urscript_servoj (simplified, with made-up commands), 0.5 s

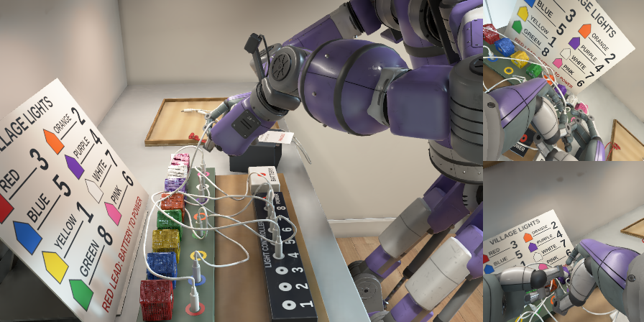R joints 84 15 -88 124 -4 -99 149, 459 107 163, 48 66 -58, 80 -59 0, 35, tips 15 12 111, 15 81 112, 6 44 74, -10 40 66. L joints 90 70 -76 133 53 -48 138, 462 105 176, 16 -88 -45, -69 -43 58, 1, tips 18 -34 107, 19 -56 109, 6 -45 63, -10 -43 56. Torso joints 423. Base. Camera 464 893 465, -4 -92 -40, -100 5 -1
right: servoj([1.4675, 0.2682, -1.5366, 2.1721, -0.0673, -1.7316, 2.5962])
right: rq_move(161)
right: set_thumb([0.015, 0.012, 0.111])
right: set_index([0.015, 0.081, 0.112])
right: set_middle([0.006, 0.044, 0.074])
right: set_ring([-0.010, 0.040, 0.066])
left: servoj([1.5625, 1.2234, -1.3194, 2.3276, 0.9335, -0.8320, 2.4131])
left: rq_move(253)
left: set_thumb([0.018, -0.034, 0.107])
left: set_index([0.019, -0.056, 0.109])
left: set_middle([0.006, -0.045, 0.063])
left: set_ring([-0.010, -0.043, 0.056])
set_torso([0.423])
set_base([0.000, 0.000, 0.0000])

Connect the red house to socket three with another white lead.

right: servoj([1.5224, 0.4658, -1.4498, 2.3313, 0.0946, -1.7216, 2.5113])
right: set_ring([-0.010, 0.041, 0.066])
left: servoj([1.5792, 1.2462, -1.3160, 2.2755, 1.0162, -0.7973, 2.3247])
left: rq_move(255)
left: set_thumb([0.021, -0.055, 0.094])
left: set_index([0.023, -0.036, 0.093])
left: set_ring([-0.010, -0.042, 0.056])
